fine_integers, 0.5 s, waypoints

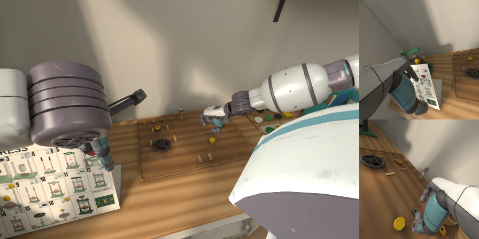R 429 -636 40, 3 -1 -100, 98 -18 3, 19, tips 24 31 133, 25 86 135, 9 54 93. L 500 -132 296, 0 0 -100, -100 1 0, 46, tips 21 -12 153, 21 -103 155, 8 -54 93. Base. Head -52 42. Camera 181 -66 637, 46 -59 -66, -79 -62 0
42878,-63600,3983,23903,19960,292,1905,2396,3079,13320,2531,8602,13505,866,5446,9314,49967,-13247,29605,-22116,22284,-50,4602,2150,-1229,15339,2119,-10320,15474,840,-5421,9290,0,0,0,-9074,7256

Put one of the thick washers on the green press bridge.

42924,-63666,654,23906,19958,292,1911,2383,3002,13324,2534,8609,13500,795,5446,9270,50003,-13284,29565,-22115,22286,-46,4585,2196,-1210,15340,2122,-10305,15480,843,-5418,9238,-7,-14,-1,-9069,7256
